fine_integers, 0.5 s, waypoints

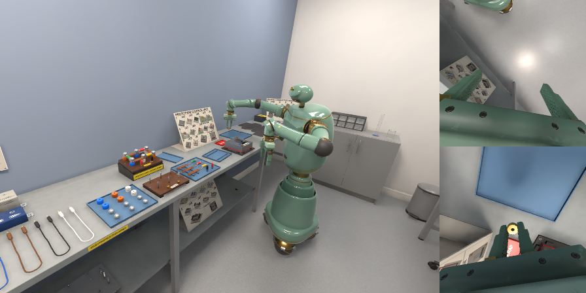R 573 -368 110, 1 -1 -100, -99 13 -1, 19. L 433 331 123, 1 0 -100, -1 100 0, 110. Base. Camera 818 1421 627, -9 -93 -37, -100 7 7
57298,-36754,11011,20776,-23562,229,1854,43293,33056,12307,-94,31364,-10,11000,0,0,0

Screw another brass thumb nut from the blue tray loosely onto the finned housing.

58410,-28748,10993,29801,-10022,170,34,43294,33068,12303,-93,31361,-17,11000,-7,-9,-2
